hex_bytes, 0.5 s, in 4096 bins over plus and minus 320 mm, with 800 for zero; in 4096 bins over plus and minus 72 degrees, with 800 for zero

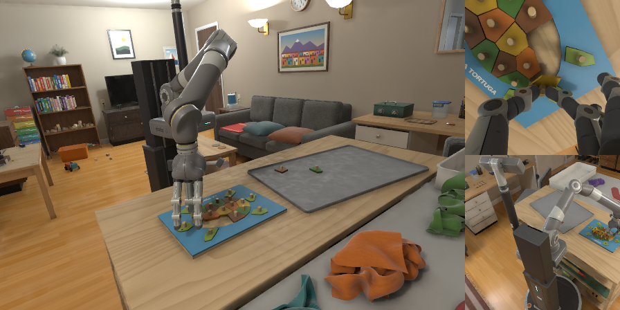R -147 404 731, 0 100 0, -8 0 -100, 7, tips 0 -17 176, 30 97 175, 0 14 178, -30 98 175. Base. Camera 476, -2 32 95, 100 8 0

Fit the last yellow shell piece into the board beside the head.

8007F785880080081DFFF8008008008008127F88008008008008127F9800800800
